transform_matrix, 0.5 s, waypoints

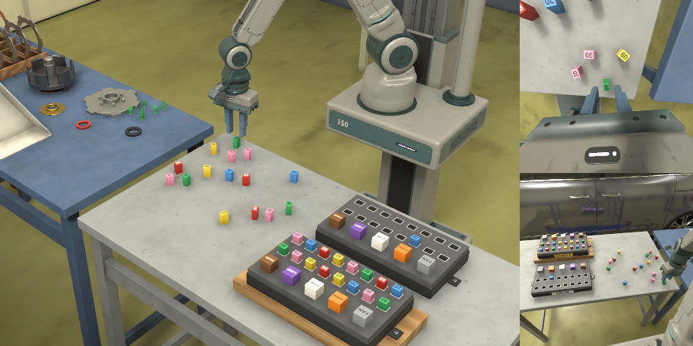R 417 -243 54, 0 0 -100, 13 -99 0, 29. Camera 1736 888 1107, -65 -51 -57, -62 78 0
matrix: 0.991 0.135 0.003 0.417 0.135 -0.991 -0.001 -0.243 0.003 0.002 -1.000 0.054; gripper: 0.029

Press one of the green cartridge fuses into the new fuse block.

matrix: 0.990 0.143 0.001 0.417 0.143 -0.990 0.000 -0.243 0.001 0.000 -1.000 0.029
